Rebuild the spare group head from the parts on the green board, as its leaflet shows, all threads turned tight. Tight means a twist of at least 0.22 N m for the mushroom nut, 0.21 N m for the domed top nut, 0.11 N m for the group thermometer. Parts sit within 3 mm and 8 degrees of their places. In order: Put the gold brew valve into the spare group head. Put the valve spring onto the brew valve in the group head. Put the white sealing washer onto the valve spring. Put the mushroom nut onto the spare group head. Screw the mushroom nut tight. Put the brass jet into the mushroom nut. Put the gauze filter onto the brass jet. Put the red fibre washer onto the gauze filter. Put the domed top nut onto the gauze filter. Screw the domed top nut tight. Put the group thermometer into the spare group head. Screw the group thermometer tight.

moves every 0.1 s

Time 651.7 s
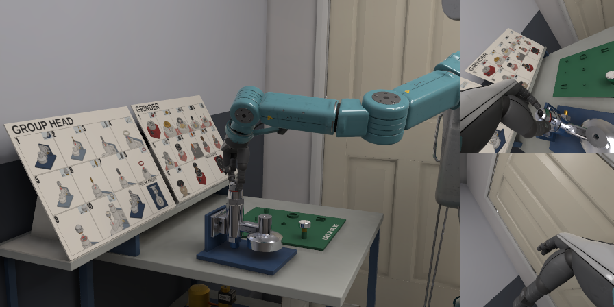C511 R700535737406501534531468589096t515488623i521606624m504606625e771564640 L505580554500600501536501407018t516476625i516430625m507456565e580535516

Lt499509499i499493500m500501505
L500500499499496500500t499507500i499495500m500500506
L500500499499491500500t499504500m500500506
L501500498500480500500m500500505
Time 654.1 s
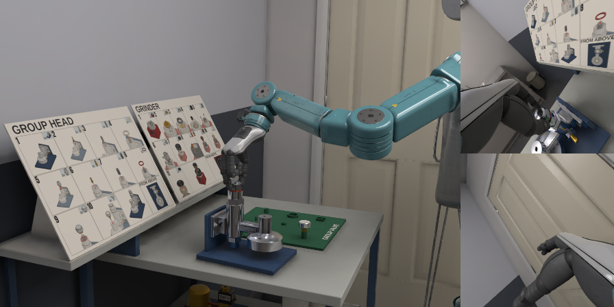C511 R700535738406501534531468589096t515488623i521606624m504606625e771564640 L505580554500600500567500574015t516474625i515432625m507457574e577545527

L500501499500536500500t500490497i501509497m500500497
L500500499500544500500i501509498e518469458
L500500499500547499500m500500497
L500500499500547499500m500500497e513441468
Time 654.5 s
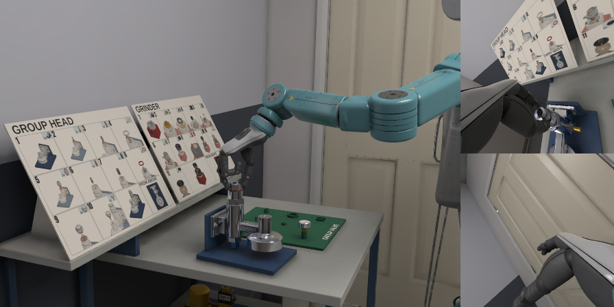C511 R700535738406501534531468589096t515488623i521606624m504606625e771564640 L505580554500600499598500520013t516473624i515433625m507457570e584534512

L500500501501545500500m500500497
Re500500500 L500500501501541500500m500500497e502437494
L500499500501537499500
L499499499501535500500i502510498m500500497
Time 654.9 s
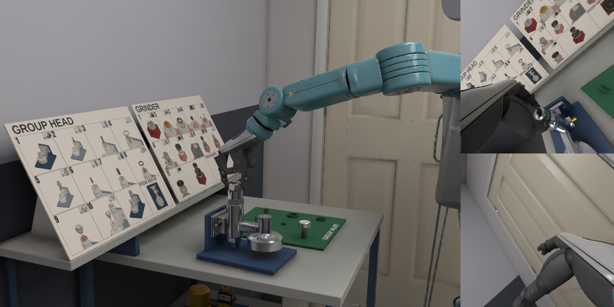C511 R700535738406501534531468589096t515488623i521606624m504606625e771564640 L506580554501600499593499463013t515472624i515432625m507456567e586511507

L499499499501534500500
L499499500500535500500m500500497
L499499500500535500500
L500499499500536501500
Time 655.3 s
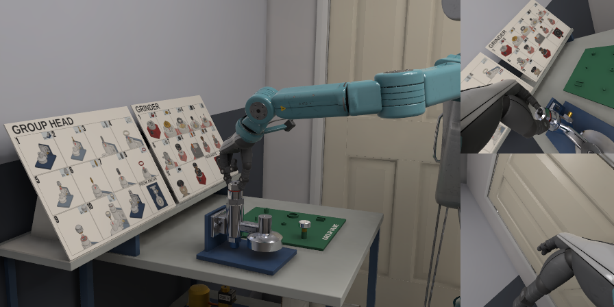C511 R700535737406501534531468589096t515488623i521606624m504606625e771564640 L505580554500600500564500423013t516473624i516433625m507456564e585522508

L500499499500537501500t499492498i501508498m500499499
L501499501500527500500t499497499i500503499
L501499501500513500500t500501500i500500499m500500501
L501499500499504500500t500501500i500499500m500501501
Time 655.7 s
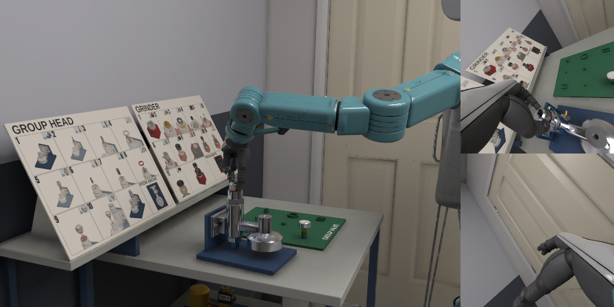C511 R700535737406501534531467589096t515488623i521606624m504606625e771564640 L505580554500600501537501407016t516474624i515432625m507456564e581534515

Lt500501500i500498500
L500500500t500502500i500498500
Lt500505500i500495500
Lt500507500i500494500m500500505
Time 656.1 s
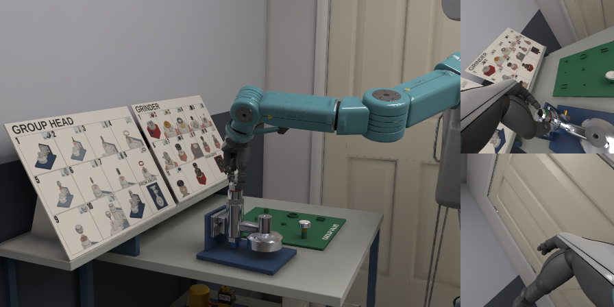C511 R700535737406501534531468589096t515488623i521606624m504606625e771564640 L505580554500600500536500407020t516478624i515428625m507457564e580534516

L500501500500496500500m500500506
L499501500500490500500i500497500m499500506
L499501498500478500500t500502500m499500505
L500500498500466500500m500500504
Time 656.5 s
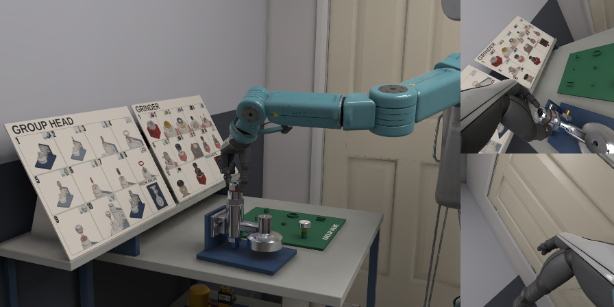C511 R700535737406501534531468589096t515488623i521606624m504606625e771564640 L505580553500600500557500418027t516482624i515424625m506457572e583531512

L501499500500462500500
L501499503500465500500e503445495
L500501503501468500500
L500501501501468500500e500479502
